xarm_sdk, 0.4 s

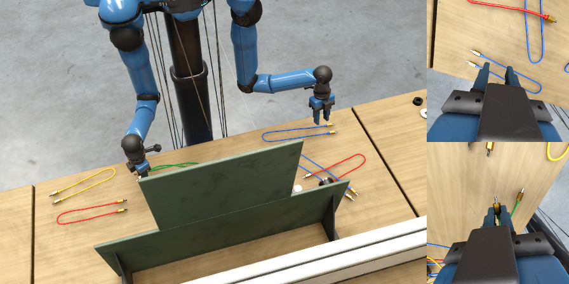R 336 -300 103, -1 -3 -100, -91 -42 2, 15. L 298 491 133, 25 4 -97, 17 -99 0, 37. Base. Camera 1206 -140 1473, -57 10 -82, 24 97 -6
right.set_servo_cartesian([336.3, -299.7, 102.9, 178.8, -1.3, -65.2])
right.set_gripper_position(140)
left.set_servo_cartesian([298.2, 490.9, 132.9, 180.0, -14.9, 9.8])
left.set_gripper_position(339)
base.move(0.0, 0.0, 0.0)

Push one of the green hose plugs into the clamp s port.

right.set_servo_cartesian([338.5, -294.0, 122.3, 180.0, -3.7, -24.9])
right.set_gripper_position(0)
left.set_servo_cartesian([297.9, 491.0, 132.9, 180.0, -15.0, 9.8])
